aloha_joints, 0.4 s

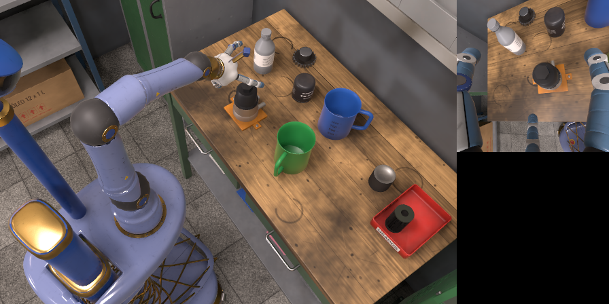R joints -1 -7 0 122 -2 20 152, 541 8 1149, 70 0 -71, -61 -51 -60, 142, tips 0 -82 146, 71 41 147, -71 41 147. Torso joints 536. Base. Camera -143 -529 2178, 38 32 -87, 64 -77 0
[-0.016, -0.115, 0.007, 2.130, -0.036, 0.353, 2.655, 1.00, 0.000, -0.082, 0.146, 0.071, 0.041, 0.147, -0.071, 0.041, 0.147, 0.536, 0.000, 0.000, 0.000]

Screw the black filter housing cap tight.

[-0.023, -0.154, -0.005, 2.182, -0.016, 0.275, 2.619, 1.00, 0.000, -0.082, 0.146, 0.071, 0.041, 0.147, -0.071, 0.041, 0.147, 0.536, 0.000, 0.000, 0.000]
